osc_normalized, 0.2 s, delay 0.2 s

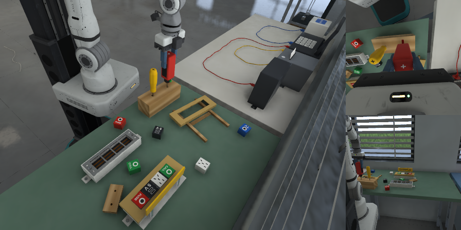R 399 46 192, -1 0 -100, 30 95 0, 42. Camera 690 -591 631, -25 64 -72, 90 43 7

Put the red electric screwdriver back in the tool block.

[0.001, -0.003, -0.001, 0.000, 0.000, 0.000, 0.42]
